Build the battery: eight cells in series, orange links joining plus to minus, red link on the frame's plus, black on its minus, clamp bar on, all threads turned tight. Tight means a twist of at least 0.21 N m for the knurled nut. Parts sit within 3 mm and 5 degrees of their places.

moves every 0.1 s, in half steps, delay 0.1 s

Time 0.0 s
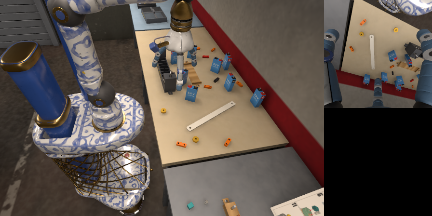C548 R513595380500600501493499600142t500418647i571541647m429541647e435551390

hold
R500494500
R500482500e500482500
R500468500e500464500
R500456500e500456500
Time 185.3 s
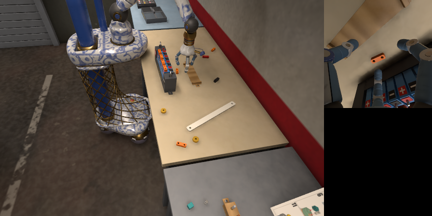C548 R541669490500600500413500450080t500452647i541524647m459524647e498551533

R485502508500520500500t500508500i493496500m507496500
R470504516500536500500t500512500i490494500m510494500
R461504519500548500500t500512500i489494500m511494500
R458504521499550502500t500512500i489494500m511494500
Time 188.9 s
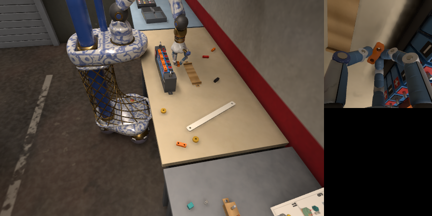C548 R528666497501600500400501493013t500480647i510508644m492508645e491545540

R489438509501418498500
R487452509501412498500m504490496
R484464510502410499500
R484474510502406499500
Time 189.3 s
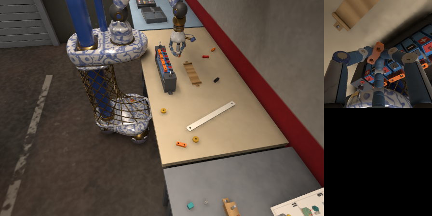C548 R526653499502600501420502440013t500480647i510507644m492507645e477537538

R484480510502408499500
R484482510502406501500i499495498m503490496
R483486509502406501500
R483490509504408501500
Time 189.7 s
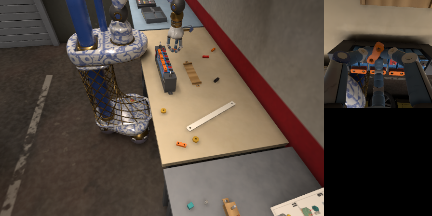C548 R522648501502600504480504402013t500480647i510507644m492507645e470534535

R483490509504408501500
R483490509503408503500i500495499m503490496
R483490507503408503500
R484492506501408502500
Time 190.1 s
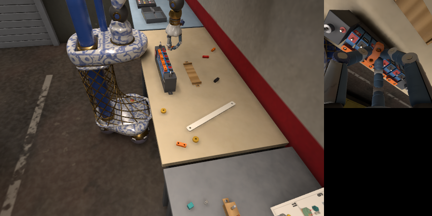C548 R518645504497600506548506413013t500480647i510507644m491507645e466532534

R483496507501408502500
R483498507501406502500
R485502508501408504500t500511495i501494499m502490497
R488510507501420504500
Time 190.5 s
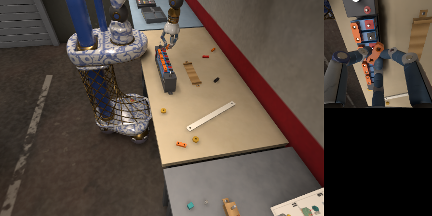C548 R514644505492600503594508466013t500480647i510507644m491507645e463532534

R490518505501434502500
R493522502499458502500
R496520501499482502500
R500512500500494500500
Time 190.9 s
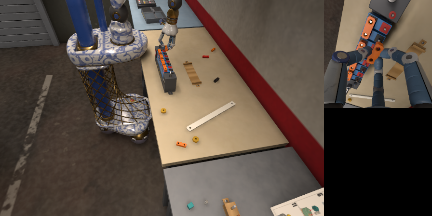C548 R512648506490599499598510514013t500479647i511506644m491506645e464532534

hold
hold
hold
R500510500499500498500
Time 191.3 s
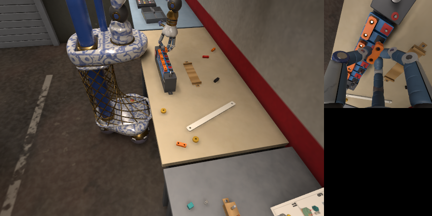C548 R512649506490599499598510517013t500479647i511506644m491506645e465532533

R498520501499500496500
R498524501499500498500
R500522500499500498500
R502520501t500512495i502495500m502491497
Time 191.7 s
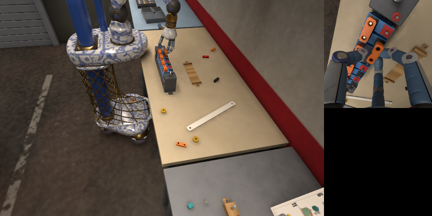C548 R511654506492600498598509517013t500479647i511506644m491506645e466533533

R500516500
hold
R500502500
hold
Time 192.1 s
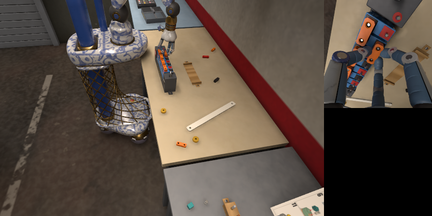C548 R512657506492600498598508517013t500479647i511506645m491507645e468533533

hold
R500500500t500509496i500497499m503495498
R500502500t500503499i500499500m501498499
Rt500499500i501500500m499500500
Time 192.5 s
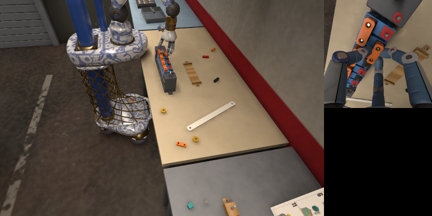C548 R512657506492600497598508517013t500479647i511506645m492507645e469533533

Rt500499500i502501500m498500500
Rt500498500i503501500m497501500
R500498500i503501500m497501500
R502488501t500496500i505503501m493503501
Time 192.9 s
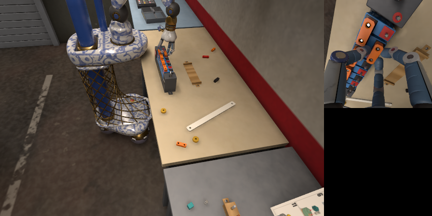C548 R512657506492600497598508517018t500477647i513508645m490508645e469534533

R506476502500496500500t500498499i504502501m492503501
R516464511500488500500t500494499i508505501m489505501
R529456521502478501500t500497499i508504501
R550462534504464501500t500499500m494503500
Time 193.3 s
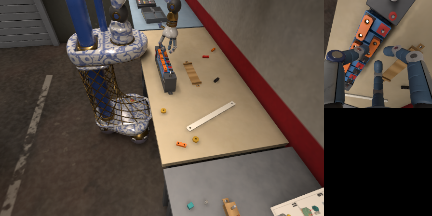C548 R514651508493600497597508523033t500472647i519511646m481512646e466532534

R568478545504452499500i503502501
R583494556504440499500
R594504564506432500500
R597516567506430500500
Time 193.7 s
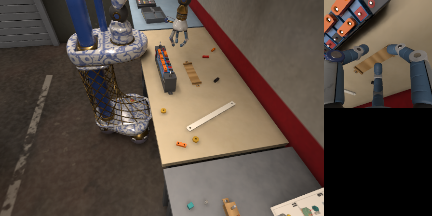C548 R530647518493600497580507559039t500472647i524514647m476514646e470534535

R597522567505430497500
R594526564505432497500
R592530563505432497500
R592534563506432495500
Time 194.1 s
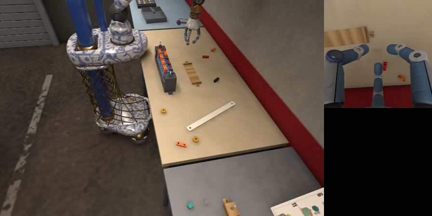C548 R551651533494600498539504592039t500472647i524514647m476514646e486542537

R592534563506432495500
R592534563503432497500
R594536564503432497500
R592536561504434495500
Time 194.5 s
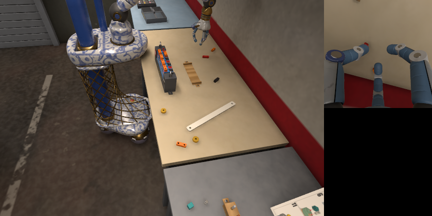C548 R572659546495600498488501599039t500472647i524514647m476514646e502555538

R593536559504432495500
R586532555504436495500
R579530549502444494500
R565526540501454496500
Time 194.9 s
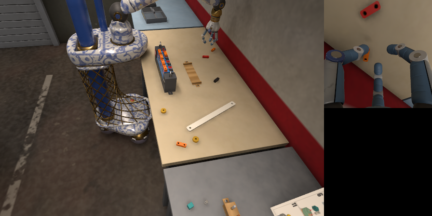C548 R591666559498600499441499581039t500472647i524514647m476514646e516576542

R551522530501464496500
R534514519501476496500
R520508510499486498500
hold
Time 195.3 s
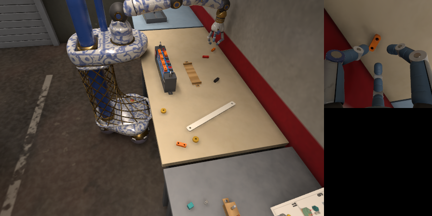C548 R601670566499600499423500564039t500472647i524514647m476514646e522596549

R504502501501498498500
hold
hold
R500508500
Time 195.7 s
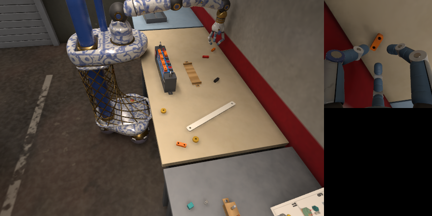C548 R602670566500600499422500563039t500472647i524514647m476514646e523599550

R500518500
R498532499
R498542499
R501540498
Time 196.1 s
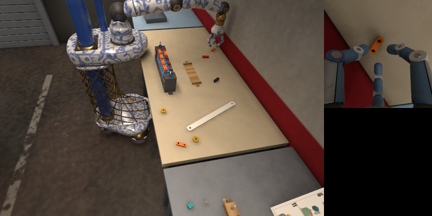C548 R601676566500600499422500563039t500472647i524514647m476514646e523600550

R501534498t500503500i497498500m501499500
R500524500t500505500i496497500m503498500
R500514500t500505500i495497500
R500508500t500505500i495497500m503498501
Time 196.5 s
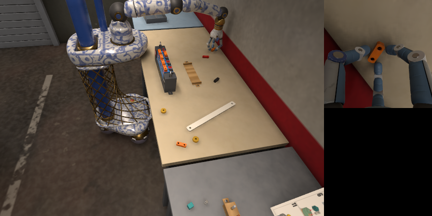C548 R602682566500600499422500563033t500476647i521512647m478513646e523604550

Rt500505500i495497500m503498500
Rt500505500i495497500m504497500
Rt500505500i495497500m504497500
Rt500500499i499500500m504497500
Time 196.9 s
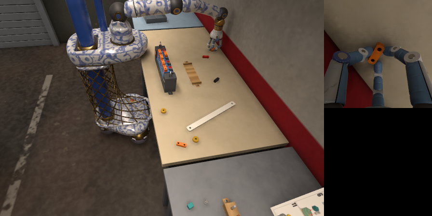C548 R601683566500600499422500563024t500481647i516510647m481511647e524604550

Rt500499499i500500499m505497499
Rm505497499
Rm505497500
R500498500m500499500
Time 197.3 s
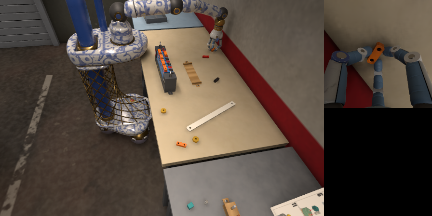C548 R602683566500600499422501563022t500479647i516510646m485509647e524605550

R497488497t500504498i496497498m503498498
R493474494499504502500t500508497i492495496m507495495
R478458483500518500500t500509496i490494495m510494494
R459448469498532499500m508494495
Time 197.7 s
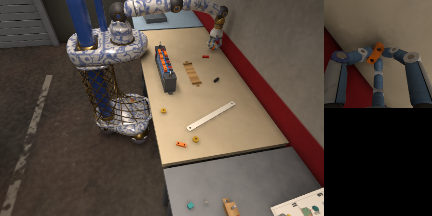C548 R600679565499600499424500565017t500480646i512508645m488508645e523601549

R436444449498544499500t500509497i496495498m505494497
R421448437498556499500t500508497i497495498m503495498
R415456428498564499500i498495499
R413462428498566501500
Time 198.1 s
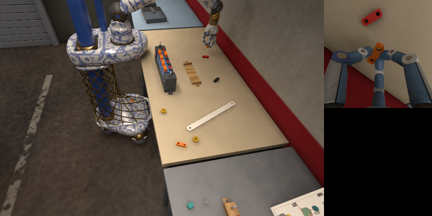C548 R586668553501600498454503589011t500480646i508508643m493508643e515574541

R411466427497566503500
R412466423497566503500
R412468423497568503500
R410468423495568503500
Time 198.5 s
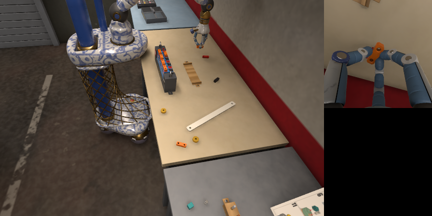C548 R566661536500600496503504600011t500480646i508508644m493508643e501554536

R412468423495566503500
R413468422497568503500
R415470422497566503500
R413468422496568505500
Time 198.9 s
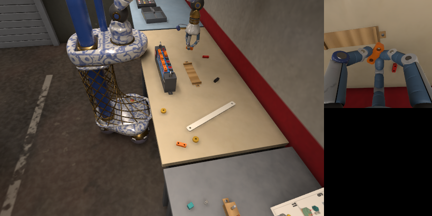C548 R547654520497600494552506585011t500480646i508508644m493508643e487543534

R411468421498568506500
R412470423498566506500
R418476427498562506500
R426484434498558506500
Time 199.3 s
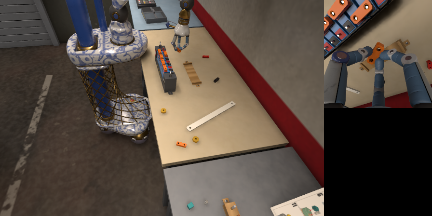C548 R527647503492600496586509550011t500480646i508508644m493508643e474536531

R440498444499548504500
R454510459499536504500
R474518475499520504500
R489518488498508501500
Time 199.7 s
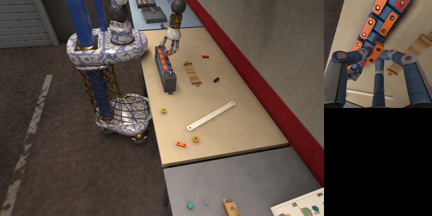C548 R514648493489599499598511519011t500480646i508508644m493508643e469534529

R497510497
R498502499500500500500
R500500500
hold
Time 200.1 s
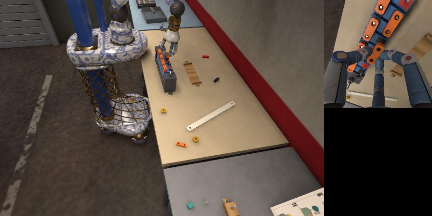C548 R513650492489599499598511517011t500480646i508508644m493508643e470535528

R502502501
R502508501499500498500
R502516499499498496500
R501522498
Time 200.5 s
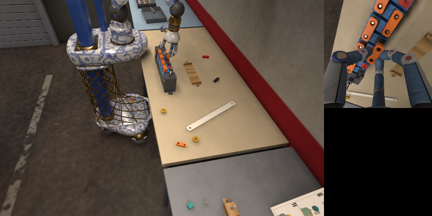C548 R514651492490599498598510517011t500480646i508508644m493508643e471535528

R500524500
R500520500
R500514500
hold
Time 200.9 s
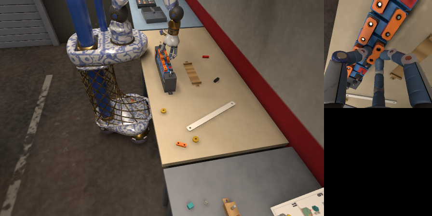C548 R514656492491600498598510518011t500480646i508508644m493508643e473536527

hold
hold
R500502500t500507497i499496498m501496499
Rt500503499i504499501m495499501
R500502500t500498500i510503503m489503503
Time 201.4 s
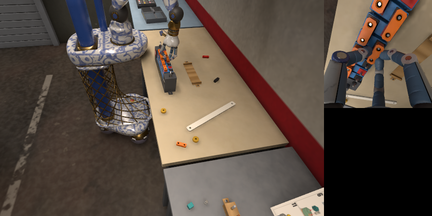C548 R514657492491600498598510518011t500480646i508508644m493508643e474536527

Rt500497500i512504503m487504503
Rt500497500i512504503m488504503
R500498500m494502501
R501486498i504502501
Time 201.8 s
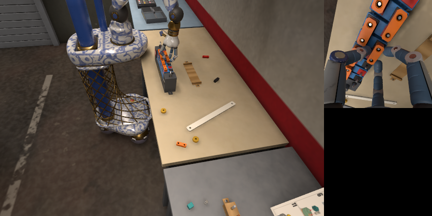C548 R514657492491600498598510518027t500477646i518510646m481511646e474536527

R502474494500504500500t500498500i503502500m498501500
R503456484499512498500t500496500i503502500m497502500
R505444470499522498500m497502500
R507444448497540497500
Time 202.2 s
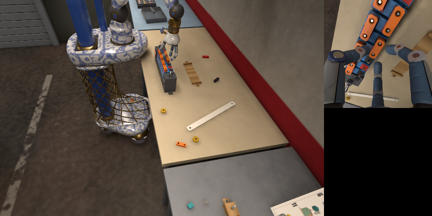C548 R514651490491600498599509514036t500474647i523513647m478513647e471535528

R512454426497556497500
R516468407497570497500
R518480393495580496500
R519492387495584496500
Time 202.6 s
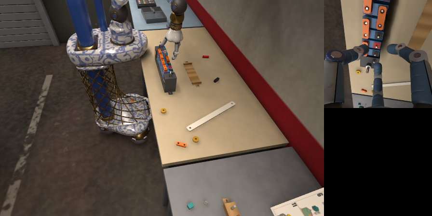C548 R517641475493600499596506474040t500472647i524514647m476514647e472536524

R518500384495586496500
R516510384495586494500
R516516386495586494500
R516526386495584496500
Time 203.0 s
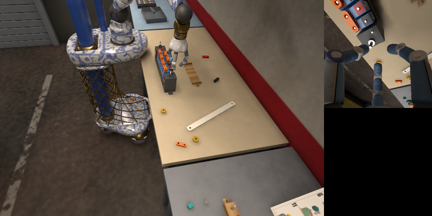C548 R521640450495600500561503420040t500472647i524514647m476514647e484546513

R516536392497578497500
R512546403497572495500
R510556417497562495500
R508568433497550497500
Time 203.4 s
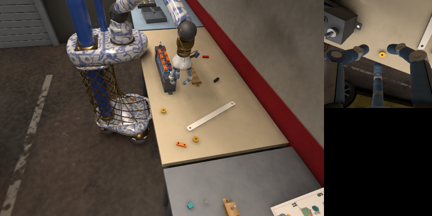C548 R524647427497600501505501400040t500472647i524514647m476514647e493562497

R507578448499538498500
R503576468499524498500
R501568482499514498500
R502548492
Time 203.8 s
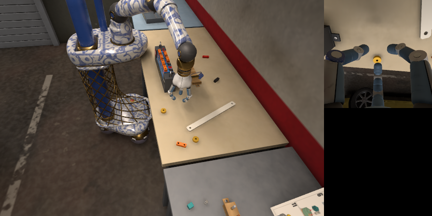C548 R525663415498600501475501403040t500472647i524514647m476514647e496578486

R501530498498502499500
R498514499
hold
R500500500
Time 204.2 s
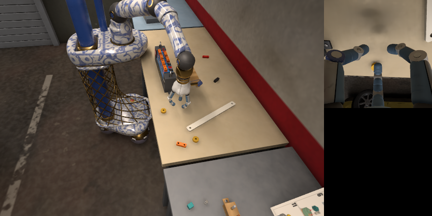C548 R525670414499600500472500404040t500472647i524514647m476514647e497582485

hold
hold
B499496500
B498489500
B497482500
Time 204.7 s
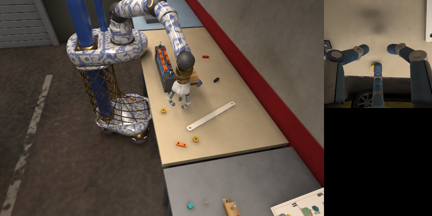C548 R525670413499600500472500404040t500472647i524514647m476514647e497582484

B496475500
B494469500
B493465499
B493461499
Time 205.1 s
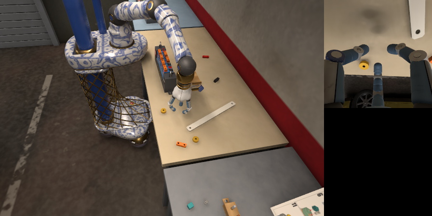C548 R526670403499600500472500404040t500472647i524514647m476514647e497582474

B493459500
B492457500
B492457499
B492458499
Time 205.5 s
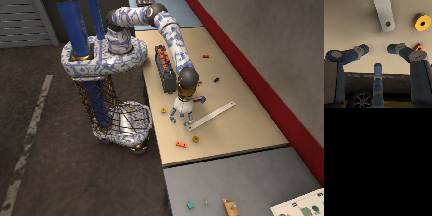C548 R526670384499600500472500404040t500472647i524514647m476514647e497582455

B493463500
B494467500
B495472500
B496478500
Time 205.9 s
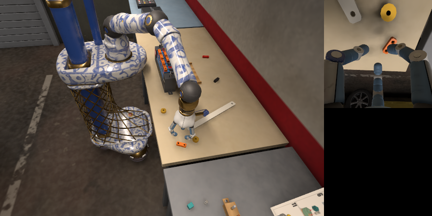C548 R525670367499600500472500404040t500472647i524514647m476514647e497582438

B497485500
B499492499
hold
hold
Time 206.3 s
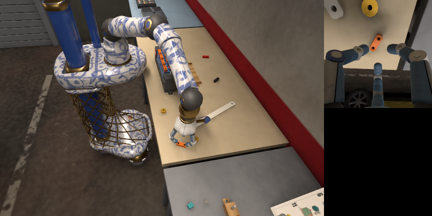C548 R525670359499600500472500404040t500472647i524514647m476514647e497582431

hold
hold
hold
R500514500
